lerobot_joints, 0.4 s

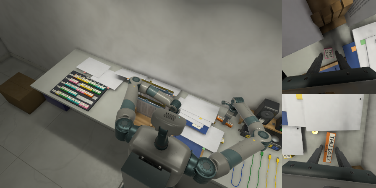R joints 86 39 -98 73 89 -79 -44, 717 -326 23, 0 0 -100, 98 -19 0, 54. L joints 80 26 -96 122 -103 86 -9, 462 59 22, 0 0 -100, 96 -27 0, 54. Torso joints 648. Base. Camera -367 -103 1387, 56 30 -77, 49 -87 2
{"right_j1.pos": 85.5, "right_j2.pos": 39.0, "right_j3.pos": -97.9, "right_j4.pos": 73.1, "right_j5.pos": 89.4, "right_j6.pos": -78.8, "right_j7.pos": -44.5, "right_grip.pos": 42, "left_j1.pos": 80.3, "left_j2.pos": 25.8, "left_j3.pos": -95.7, "left_j4.pos": 121.6, "left_j5.pos": -103.1, "left_j6.pos": 86.2, "left_j7.pos": -8.8, "left_grip.pos": 42, "t1.pos": 648.2, "forward.pos": 0.0, "left.pos": 0.0, "turn_left.pos": 0.0}

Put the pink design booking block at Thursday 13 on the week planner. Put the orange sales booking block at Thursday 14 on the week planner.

{"right_j1.pos": 85.5, "right_j2.pos": 39.1, "right_j3.pos": -97.9, "right_j4.pos": 73.1, "right_j5.pos": 89.5, "right_j6.pos": -78.8, "right_j7.pos": -44.5, "right_grip.pos": 10, "left_j1.pos": 80.3, "left_j2.pos": 25.7, "left_j3.pos": -95.8, "left_j4.pos": 121.6, "left_j5.pos": -103.1, "left_j6.pos": 86.2, "left_j7.pos": -8.8, "left_grip.pos": 10, "t1.pos": 648.1, "forward.pos": -0.1, "left.pos": -0.1, "turn_left.pos": 0.0}
